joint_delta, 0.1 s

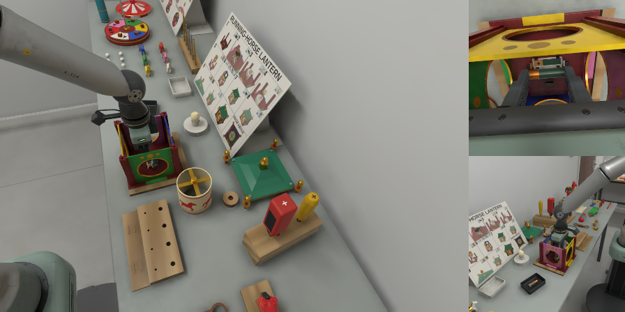R joints 15 29 -40 117 27 44 19, 340 -330 68, -1 0 -100, 100 0 -1, 47. Torso joints 442. Base. Camera -187 -355 684, 55 -27 -79, -35 -93 8

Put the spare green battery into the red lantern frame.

R514517518507520475484491
